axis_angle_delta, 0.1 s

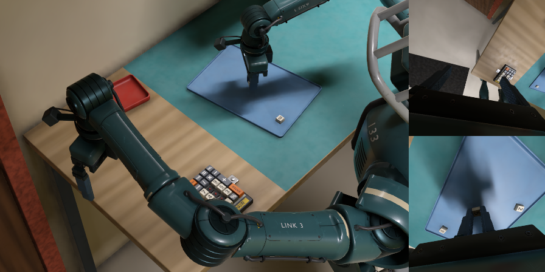R 497 -221 41, 0 0 -100, 62 -78 0, 18. L 536 339 306, 0 0 -100, 0 -100 0, 110. Base. Camera 0 896 1340, 31 -54 -78, -88 -48 -2

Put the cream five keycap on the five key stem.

right position: -0.7 3.4 1.3; rotation: 0.01 0.01 1.00 3.3; gripper: 1.2
left position: 0.0 0.0 0.0
base: 0.0 0.0 0.0
